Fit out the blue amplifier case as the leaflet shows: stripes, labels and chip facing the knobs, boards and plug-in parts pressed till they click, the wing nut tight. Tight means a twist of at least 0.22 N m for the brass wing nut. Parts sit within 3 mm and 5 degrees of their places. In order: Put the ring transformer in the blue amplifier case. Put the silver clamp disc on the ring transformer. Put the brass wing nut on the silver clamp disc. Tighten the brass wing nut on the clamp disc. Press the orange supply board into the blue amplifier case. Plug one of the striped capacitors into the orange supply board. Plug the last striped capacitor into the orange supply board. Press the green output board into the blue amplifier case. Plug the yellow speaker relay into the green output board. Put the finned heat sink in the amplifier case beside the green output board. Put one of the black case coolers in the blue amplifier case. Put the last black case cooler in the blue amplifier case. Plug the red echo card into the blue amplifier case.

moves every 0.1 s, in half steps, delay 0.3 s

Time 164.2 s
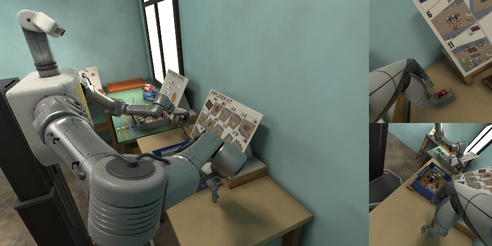C527 R509644391500600500461500592040t512511634i517590635m507547580r489544571e475558304 L486654541507600504410508456010t516468634i517431635m506453580r489457571e377620558

L500538500i500505500
L497536501i500505500
L497524501t500497500i500506500
Lt500497500i500506500
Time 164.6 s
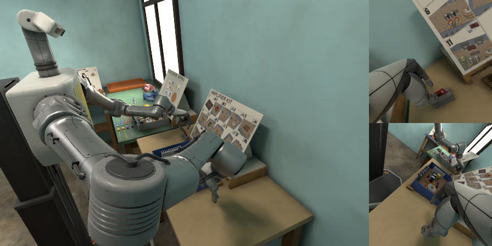C527 R509644391500600500461500592040t512511634i517590635m507547580r489544571e475558304 L486657541507600504410508456008t516467634i517432636m506453580r489457572e376621558

Li501506500
Lt501497501i501506500
Lt501497501i501506500
Lt501496500
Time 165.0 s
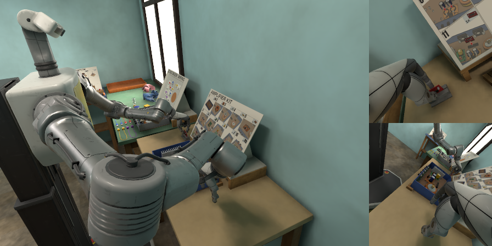C527 R509643391500600500461500592040t512511634i517590635m507547580r489544571e475558304 L486662541507600504410508456001t516463634i517439636m506453580r489457572e375623556

Lt501494500
Lt501487495i502513495m501500498r500500498
Lt503475489i505526488m501500496r500500497
Lt504469484i507533482r500500497
